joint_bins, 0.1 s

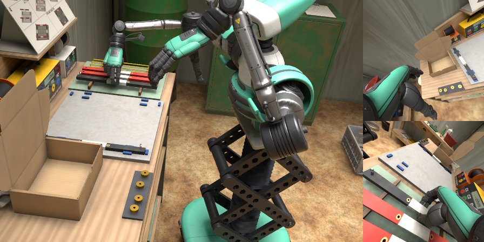R joints 90 67 -84 76 122 -75 -74, 531 -360 905, 0 -1 -100, 24 97 -1, 21, tips 15 31 125, 22 67 126, 4 66 126, -10 40 66, -21 39 59. L joints 116 67 -49 104 88 -114 34, 413 323 1268, 0 0 -100, -100 0 0, 96, tips 15 12 123, 21 -106 124, 4 -106 125, -13 -107 122, -28 -104 102. Torso joints 221. Base. Camera 589 1151 1701, -20 -81 -55, -98 18 9

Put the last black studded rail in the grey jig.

128 128 128 128 128 128 128 15 128 126 128 128 128 128 128 128 128 128 128 128 128 128 128 128 128 128 128 128 128 128 255 128 128 128 128 128 128 128 128 128 128 128 128 128 128 128 128 128 128 128
